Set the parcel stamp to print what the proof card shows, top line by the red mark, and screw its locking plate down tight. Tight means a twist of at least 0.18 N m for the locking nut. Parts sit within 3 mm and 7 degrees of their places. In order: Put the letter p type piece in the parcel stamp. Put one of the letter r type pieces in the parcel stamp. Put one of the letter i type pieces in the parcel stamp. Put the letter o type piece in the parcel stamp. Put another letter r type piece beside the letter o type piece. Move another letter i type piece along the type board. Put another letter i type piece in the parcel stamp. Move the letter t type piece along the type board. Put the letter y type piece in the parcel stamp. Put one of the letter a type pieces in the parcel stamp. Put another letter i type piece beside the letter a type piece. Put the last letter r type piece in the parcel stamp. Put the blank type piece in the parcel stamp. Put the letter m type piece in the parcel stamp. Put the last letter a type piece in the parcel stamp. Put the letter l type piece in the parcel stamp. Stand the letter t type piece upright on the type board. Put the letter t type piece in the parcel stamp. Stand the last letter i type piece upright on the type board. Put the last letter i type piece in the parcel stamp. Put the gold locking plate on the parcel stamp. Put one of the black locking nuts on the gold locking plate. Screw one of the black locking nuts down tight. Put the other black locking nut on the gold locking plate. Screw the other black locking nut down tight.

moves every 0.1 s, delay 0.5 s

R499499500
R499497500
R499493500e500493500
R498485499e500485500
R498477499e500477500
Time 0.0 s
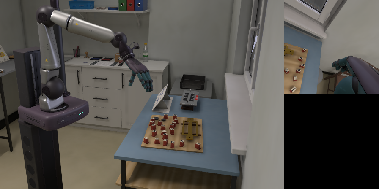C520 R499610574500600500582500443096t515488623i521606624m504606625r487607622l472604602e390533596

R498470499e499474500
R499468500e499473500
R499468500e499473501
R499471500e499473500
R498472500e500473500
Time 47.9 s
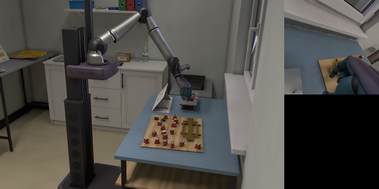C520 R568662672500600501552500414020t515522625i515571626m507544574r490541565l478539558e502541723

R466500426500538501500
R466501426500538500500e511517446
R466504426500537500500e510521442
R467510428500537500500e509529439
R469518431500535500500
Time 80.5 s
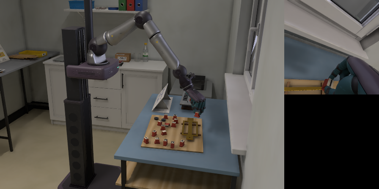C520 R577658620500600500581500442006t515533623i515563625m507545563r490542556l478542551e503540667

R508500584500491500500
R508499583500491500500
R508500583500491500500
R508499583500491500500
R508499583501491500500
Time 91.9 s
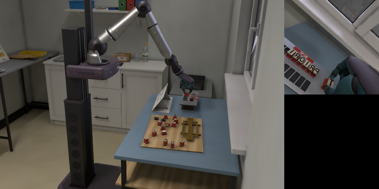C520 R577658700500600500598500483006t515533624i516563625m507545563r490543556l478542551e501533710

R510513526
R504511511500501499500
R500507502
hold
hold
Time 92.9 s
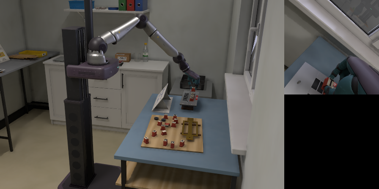C520 R590663731500600500597500477006t515533624i516563625m507545563r490543556l478542551e497552742

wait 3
R498507499
R498515498
R498519498501500501500
R499516498
R499511498
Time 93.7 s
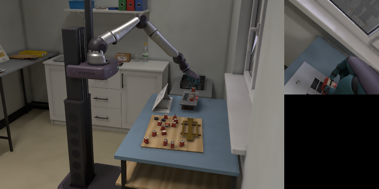C520 R590663730500600500597500477006t515533624i516563625m507545563r490543556l478542551e497552742

R499509498
R499508499
R498510499
hold
R499505499
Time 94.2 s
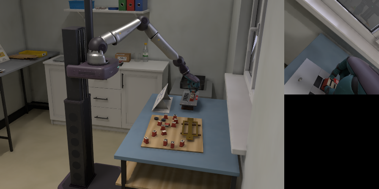C520 R590670730499600501597501477006t515533624i516563625m507545563r490543556l478542551e500556741

hold
hold
R498487498
R498474498
R499470499500500499500
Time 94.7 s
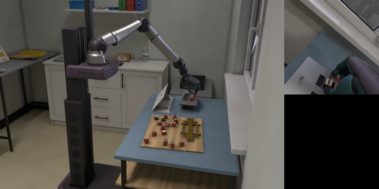C520 R590672730499600501597501477006t516532624i516562624m507545563r490543556l478542551e501558741

R498476500499500499500
R498487500
R499494501
hold
R499499500
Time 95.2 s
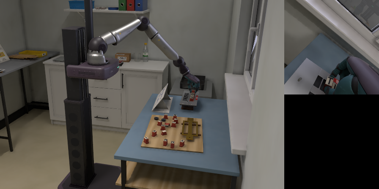C520 R590667730499600501597501477006t516532624i516562625m507545563r490543556l478542551e500555741

hold
hold
R499490497
R498482492501500499500
R495480471504500499500
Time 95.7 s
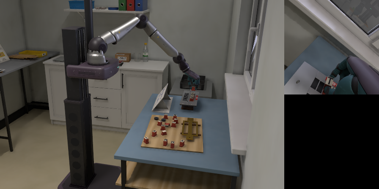C520 R590663730500600500597500477006t516532624i516562625m507545563r490543556l478542551e497552742

R491485448507500499500
R488491430509500498500
R486495426510500498500
R483497429510500497500
R480497432510500497500
R476497434510500497500
R473498434510500498500
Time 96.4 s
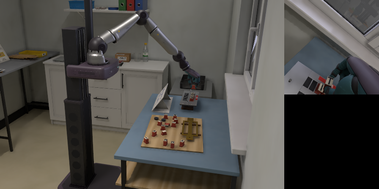C520 R589658720501600505597500477006t516532624i516562625m507545563r490543556l478542551e501540724

R469498435510500498500
R464499435510500498500
R459499435510500497500
R454499434510500497500
R450500434510500497500
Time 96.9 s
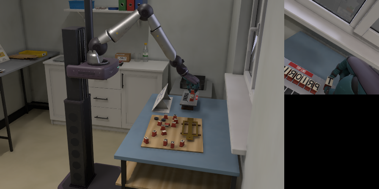C520 R582657693504598517597500477006t516532624i516562625m507545563r490543556l478542551e503534686

R448503435509500498500
R447507439509500498500
R449511443509500498500
R454518451508500498500
R461525460506500498500
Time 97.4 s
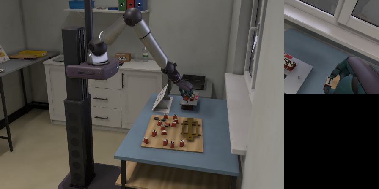C520 R565657664507595532597500477006t516532624i516562625m507545563r490543556l478542551e478541633

R473532473504500499500
R483535485t500513496i501490497
R492533493501500500500
R497528498
R499520500
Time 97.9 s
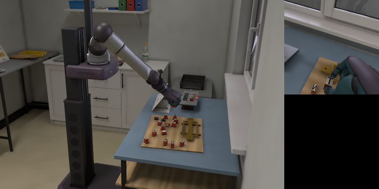C520 R544661640510590543597500477006t516532624i516562625m507545563r490543556l478542551e443560610

R499513501
hold
hold
hold
hold
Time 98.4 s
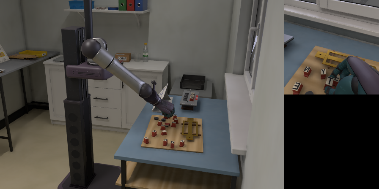C520 R539675634511588546597500477006t515533624i515563625m507545563r490543556l478542551e438575607

hold
R499499502
R500499503
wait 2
R499499502
Rt502512496
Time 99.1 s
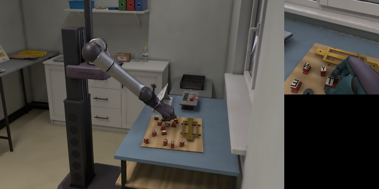C520 R539677634511588546597500477006t515533624i515563625m507545563r490543556l478542551e439576607

hold
hold
Rt501507498i501494498
Rt500501500i500499500
Rt499498500i500502500
Rt499496500i500503500
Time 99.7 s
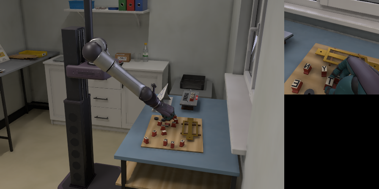C520 R539677635511588546597500477006t515533624i515563625m507545563r490543556l478542551e439576607

Rt500491500i500507500m500500502r500499502l500499501
Rt500491500i500508500m500499506r500498504
Ri500505500r500496505l501498505
Rm499500506r500499506l500500504
Rm499500505r500500504l500499503
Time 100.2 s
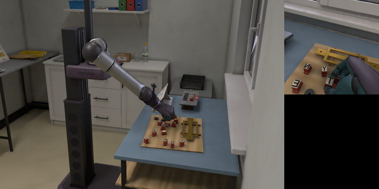C520 R539677635511588546597500477008t515532624i515565625m507545563r490543556l478542551e439576607

Rm499499505r500501503l500500502
R499498501r500500502
R499497501t501500501m500500502r500500502l501500502
R499493501r500500502
R499487501l500500502
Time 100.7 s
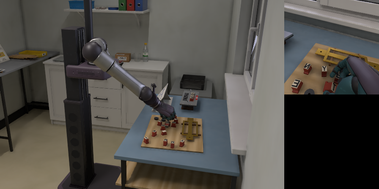C520 R539677635511588546597500477021t514522624i515572625m506544570r490540562l478540556e439576607

R499479501
R499470500l500499501
R499470501
R500479501
hold
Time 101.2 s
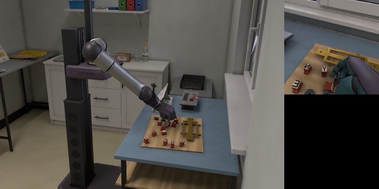C520 R539677635511588546597500477021t515522624i515573625m506543574r490541565l479540558e439575607

hold
R499499501
hold
R499499500i500501500
R503496498500502500500i500499501
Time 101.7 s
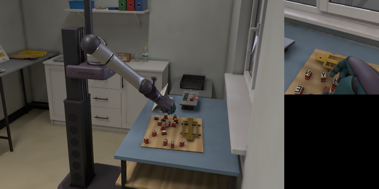C520 R539667635511588545597500477021t515522625i515573625m506544574r490541566l478539559e438566608

R510492494499504500500
R527491484497509501500i500498500
R544492473496514501500
R557494463495520502500
R562496457494524503500
R562500452493528504500
R559503449492531504500
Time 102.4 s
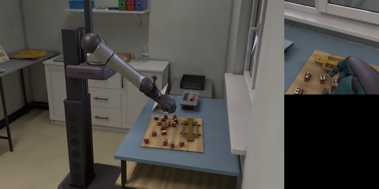C520 R541665633512589545597500474021t515522625i515572626m506544574r490541566l478539559e441563609

R551506450492533504500
R542506452493533504500
R531504457493533505500
R520503461494533505500
R510502467495534505500
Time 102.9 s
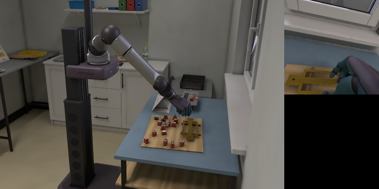C520 R562664618519592535586502449020t515522625i515571625m506544574r490541566l478539559e465555618

R501502471495536505500
R490503477496540506500
R481503482497543507500e532557567
R470504491498547507500e521553552
R461505499499548507500
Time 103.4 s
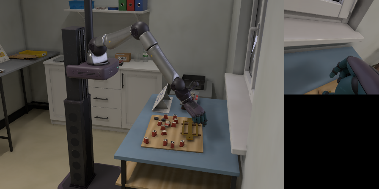C520 R579668597524595518553502415020t515522625i515571625m506544574r490541566l478539559e500555647

R454506511500549508500
R450506520501550508500
R448505532502550507500
R448505540503550506500
R450505550504549505500
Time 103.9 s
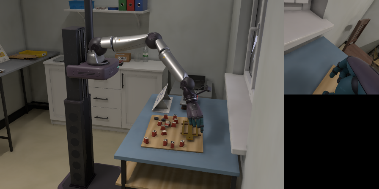C520 R574671587520598500491502400020t515522625i515571625m506544574r490541566l478539559e519578679

R454505558505549505500
R461505565506549504500
R467505568506549503500e501497509
R476504565506544503500e499496510
R483503558506538502500
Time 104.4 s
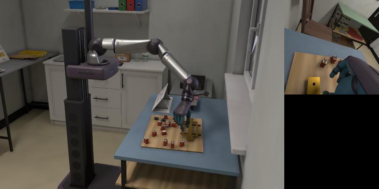C520 R554673599509599493427501431020t515522625i515571625m506544574r490541566l478539559e520584689

R490504543505527502500
R493504527503518501500
R495504513
hold
hold
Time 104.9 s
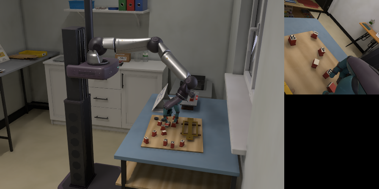C520 R540675626501600496400501492020t515522625i515571625m506544574r490541566l478539559e520581695

R498500499501501500500
hold
hold
R501498492500494500500
R503496482500487500500
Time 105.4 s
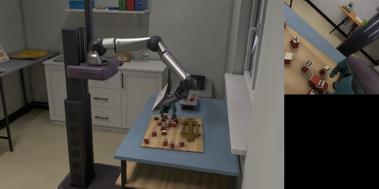C520 R539676635500600499401500513020t515522625i515571625m506544574r490541566l478539559e520581695

R509495466500475500500
R515495452500465500500
R523496443500457500500
R528497441500453500500
R533497444500451500500
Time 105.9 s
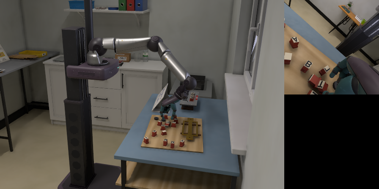C520 R539676634500600500401500510020t515522625i515571625m506544574r490541566l478539559e520581694

R536497448499451499500e500509487
R539498455499450499500
R540499462499450499500
R539498471499450499500
R537498479499451499500
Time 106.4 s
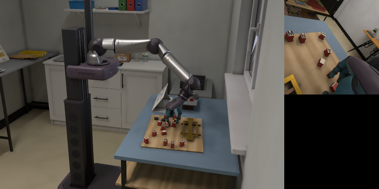C520 R546675616500600501407500463020t515522625i515571625m506544574r490541566l478539559e520584689

R535498488499451499500
R531499497499451499500
R526499506499450499500
R519500515500450499500
R511500524500451499500
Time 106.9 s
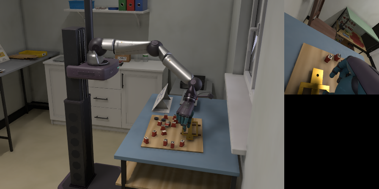C520 R564674596499600501462501408020t515522625i515571625m506544574r490541566l478539559e519584683

R504500532500451499500
R496499540500451499500
R489499546500451499500
R481498553501450498500
R473497558501450498500
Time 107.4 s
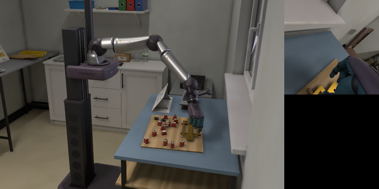C520 R576675597499600501533501406020t515522625i515571625m506544574r490541566l478539559e517570677

R464496561501450498500
R458496562501452498500
R457497556502457498500
R460498547502464499500
R470500532501475499500
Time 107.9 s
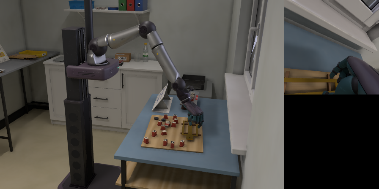C520 R573676612498600500583502444020t515522625i515571625m506544574r490541566l478539559e504554655

R480502521501485499500
hold
R495502506501497500500
hold
hold
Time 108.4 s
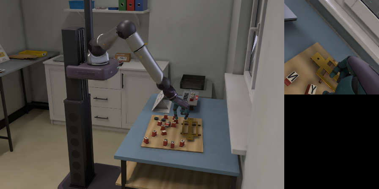C520 R556676635499600499600501506020t515522625i515571625m506544574r490541566l478539559e478552627

hold
R499499500
hold
R499505500t500505499i500497499
R500515501t501515497i501487497m500500498r500500498l501501498
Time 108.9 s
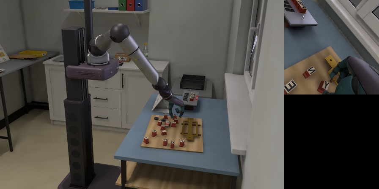C520 R552676640500600500598500520020t515522625i515571625m506544574r490541566l478539559e472555622

R500519501t500506499i500495499m500500499r500499500l501500500
Rt501515496i502486497m500500498r500500498l500501498
Rt499493501i499505502m500500502r500500501l500500501
R499501501500500500500t499492502i498506502r500500501
Rt499491502i498507502m500500502
Rt500496501i499503501
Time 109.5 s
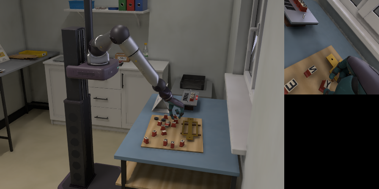C520 R552679640500600500598500520009t516530623i516564624m506544573r490541565l479539559e472557621

Rt500507500i500494500
Ri501492500
Rt501507499i501493499m500500499
Rt501510497i502490497m500500498r500500498l500500499
R500497500t500502500i500498500m500501500r499500500l500500501
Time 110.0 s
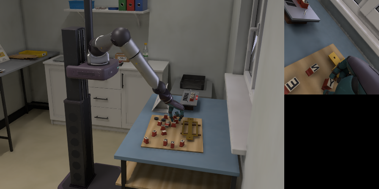C520 R552682640500600500598500520018t515524625i515570626m506543574r490540566l479539559e473560621

R500489500t500501500i500498500m500500501
R500477502t500505499i500493498m500500499r500500499l501500500
R504459512500501500500t501511497i502487496m500500497r501500497l501500497
R509446525500503500500t501508497i501491497m500500497
R517447545500506500500t501506498i501494498m500500497r500500497
